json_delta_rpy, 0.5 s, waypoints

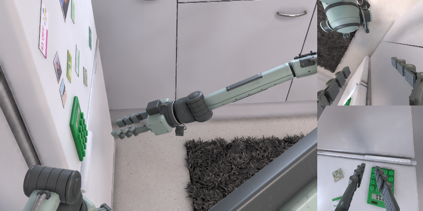R 700 -164 53, 74 45 -51, -50 86 3, 31. L 456 155 148, 0 0 -100, 0 100 0, 116. Camera 150 261 835, 48 -51 -71, -74 -67 -2

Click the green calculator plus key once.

{"right": {"position": {"x": -27.2, "y": -27.8, "z": 16.1}, "rotation": {"roll": 0.2, "pitch": 0.3, "yaw": 0.1}, "grip": 0.92}, "left": {"position": {"x": 0.0, "y": -0.2, "z": 0.1}, "rotation": {"roll": 0.0, "pitch": -0.1, "yaw": 0.0}}}
